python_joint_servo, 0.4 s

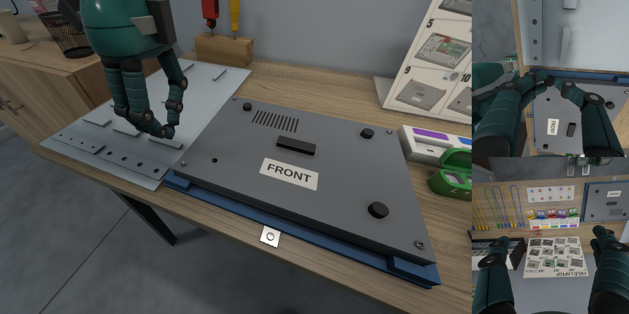R joints 150 92 -101 89 -61 115 119, 398 -388 484, 0 0 -100, 0 100 0, 126, tips 0 -75 146, 12 74 147, -12 74 147. L joints 92 72 -92 133 -99 70 82, 330 197 81, -4 0 -100, 100 0 -4, 9, tips 0 14 146, 12 -11 147, -12 -13 147. Torso joints 453. Base. Head 22 49. Camera 179 29 235, 61 24 -75, 37 -93 0
right.servo_j([2.618, 1.609, -1.767, 1.556, -1.064, 2.010, 2.083])
right.gripper.move(0.126)
right.move_thumb(0.000, -0.075, 0.146)
right.move_index(0.012, 0.074, 0.147)
right.move_middle(-0.012, 0.074, 0.147)
left.servo_j([1.608, 1.250, -1.599, 2.323, -1.732, 1.227, 1.439])
left.gripper.move(0.009)
left.move_thumb(0.000, 0.014, 0.146)
left.move_index(0.012, -0.011, 0.147)
left.move_middle(-0.012, -0.013, 0.147)
torso.move(0.453)
base.move(0.000, 0.000, 0.000)
head.move(0.379, 0.851)

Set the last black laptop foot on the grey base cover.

right.servo_j([2.619, 1.609, -1.767, 1.558, -1.062, 2.010, 2.086])
left.servo_j([1.638, 1.006, -1.597, 2.258, -1.758, 1.255, 1.624])
left.gripper.move(0.000)
left.move_thumb(0.000, 0.010, 0.144)
left.move_index(0.012, -0.008, 0.146)
left.move_middle(-0.012, -0.009, 0.146)
